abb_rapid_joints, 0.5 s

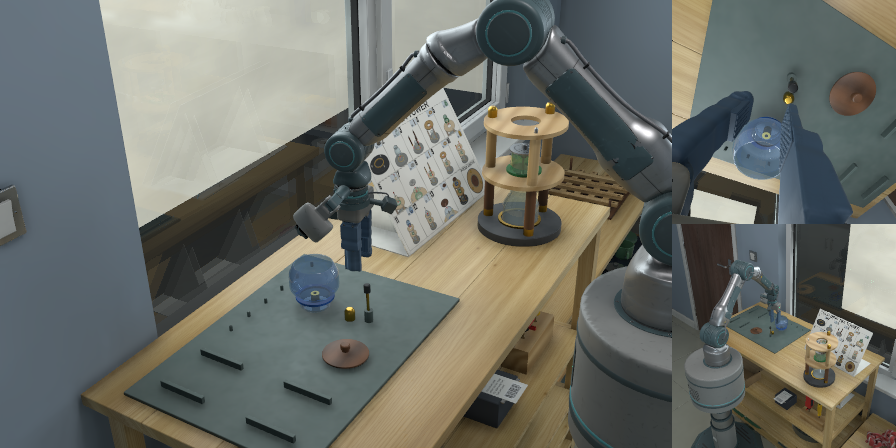R joints -11 39 97 -1 44 0, 598 113 135, 0 -1 -100, -20 98 -1, 36. Torso joints 205. Base. Camera -195 1255 946, 52 -72 -46, -82 -57 -4
MoveAbsJ [-11.4,38.6,96.7,-0.5,44.5,0.4], vmax, fine, tool0;
g_MoveTo 35.9;
Set_torso [205.0];
Set_base [0.0,0.0,0.0];

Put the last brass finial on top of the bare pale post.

MoveAbsJ [-14.3,46.3,94.9,-0.3,38.4,6.7], vmax, fine, tool0;
Set_base [0.1,0.0,0.0];
